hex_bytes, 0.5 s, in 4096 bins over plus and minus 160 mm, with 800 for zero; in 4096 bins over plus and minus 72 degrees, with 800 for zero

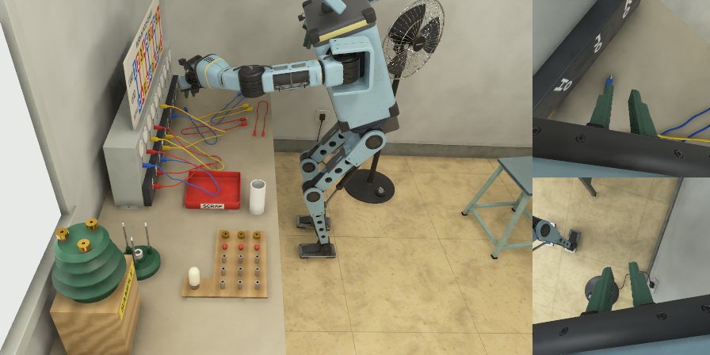R 273 1015 2326, -22 97 -12, -49 0 87, 22. L -275 1029 1782, -20 87 45, 90 -2 44, 22. Base. Camera 1117, 4 64 77, 100 -6 0

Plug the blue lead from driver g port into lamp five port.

800800800800800800CD77A076C9397C07FC859CD7800800800
